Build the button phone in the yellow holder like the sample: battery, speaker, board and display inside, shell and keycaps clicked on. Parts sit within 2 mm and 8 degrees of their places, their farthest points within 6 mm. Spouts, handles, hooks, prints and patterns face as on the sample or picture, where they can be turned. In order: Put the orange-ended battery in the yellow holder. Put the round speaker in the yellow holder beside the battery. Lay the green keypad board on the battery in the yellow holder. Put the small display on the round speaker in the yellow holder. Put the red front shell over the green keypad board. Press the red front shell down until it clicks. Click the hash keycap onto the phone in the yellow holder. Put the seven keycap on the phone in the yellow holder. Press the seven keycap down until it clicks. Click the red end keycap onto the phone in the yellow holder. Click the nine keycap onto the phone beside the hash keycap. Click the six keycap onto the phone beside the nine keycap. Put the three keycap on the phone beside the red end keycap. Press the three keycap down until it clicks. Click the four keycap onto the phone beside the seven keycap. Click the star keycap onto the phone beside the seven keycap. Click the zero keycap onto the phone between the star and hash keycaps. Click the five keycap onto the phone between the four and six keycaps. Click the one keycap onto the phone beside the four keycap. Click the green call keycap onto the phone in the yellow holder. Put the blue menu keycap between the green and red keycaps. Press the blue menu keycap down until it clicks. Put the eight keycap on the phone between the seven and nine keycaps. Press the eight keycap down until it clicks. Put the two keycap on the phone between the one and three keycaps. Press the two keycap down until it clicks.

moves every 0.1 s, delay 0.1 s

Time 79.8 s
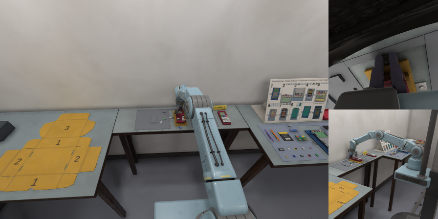C543 R524680446499597524599504489010e531597360

hold
hold
R500494499
R500487499
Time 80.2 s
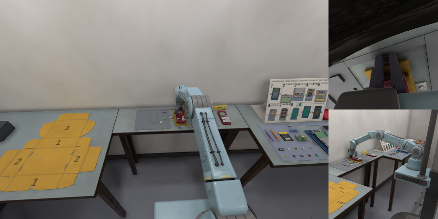C543 R524680446499597524599504489009e531597360

R500483498
R500482497500499499500
R500482494499493498500
R500482490498484497500
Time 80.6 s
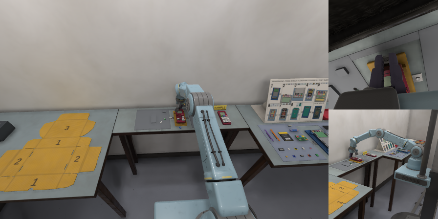C543 R524674445499597524599503489009e531592358

R502484485496472494500
R503487479495461492500
R503492476494453492500
R503497476493450492500
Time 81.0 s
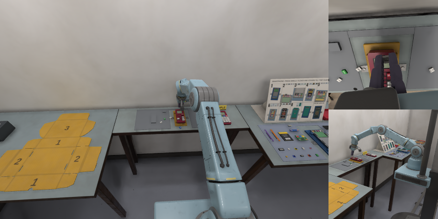C543 R524667439499598518596496528009e535583356

R504502475493449493500
R503505476494450495500
R504507476493451496500
R503506479494455497500
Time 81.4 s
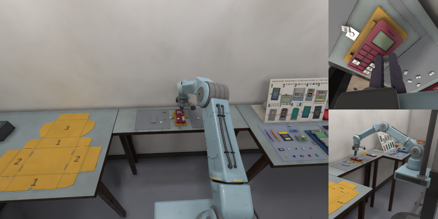C543 R526668428500600508549493587009e541578354

R502505484495465499500
R501503489497478500500
R500502495498489500500
hold
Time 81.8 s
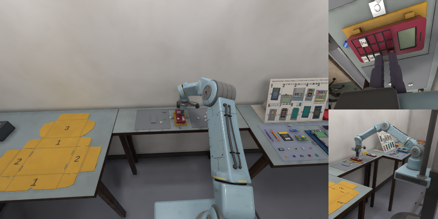C543 R527670421500600501499499600009e545577353

hold
hold
R501504500
R501507500499500499500
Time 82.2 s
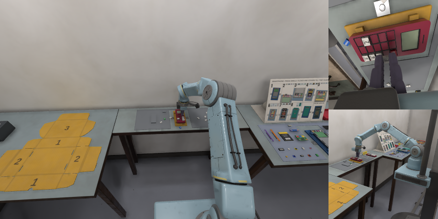C543 R527670420500600500496500600009e546577353

R501507500
R500504500
R500503500
R500502500500500500505
